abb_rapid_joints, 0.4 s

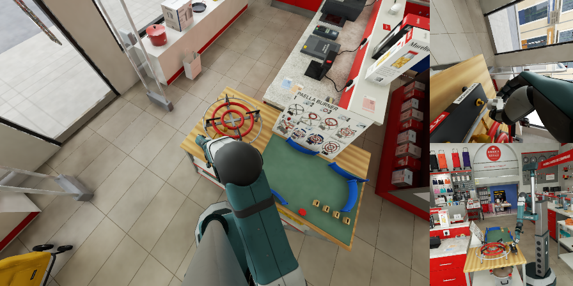R joints -98 57 105 -31 -50, -13 604 127, 40 41 -82, -72 70 0, 29, tips 16 24 124, 21 68 125, 4 69 125. Torso joints 843. Base. Head 77 66. Camera -47 232 921, 9 40 -91, 98 -22 0
MoveAbsJ [-98.4,56.7,104.7,-30.7,-49.7], vmax, fine, tool0;
g_MoveTo 29.0;
Set_thumb [15.9,24.5,124.3];
Set_index [20.7,68.0,124.9];
Set_middle [4.2,69.0,125.1];
Set_torso [842.8];
Set_base [0.0,0.0,0.0];
Set_head [77.3,65.8];

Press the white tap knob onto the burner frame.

MoveAbsJ [-98.5,57.3,104.4,-30.8,-49.2], vmax, fine, tool0;
g_MoveTo 14.3;
Set_thumb [16.9,43.3,118.9];
Set_index [20.2,57.8,122.0];
Set_middle [4.5,60.9,122.5];
